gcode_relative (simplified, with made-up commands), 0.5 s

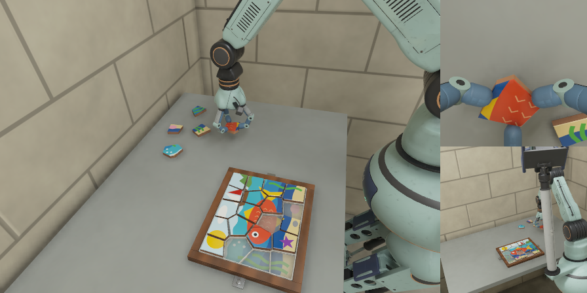R 479 -71 48, -1 -1 -100, 99 11 -1, 41, tips 0 -31 132, 24 13 132, -24 13 132. Base. Camera 238 625 580, 29 -71 -64, -94 -34 -5

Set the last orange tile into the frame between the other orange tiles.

G91 G1 X-71.1 Y115.6 Z0.5 A0.3 B-0.7 C-4.2 S25.7
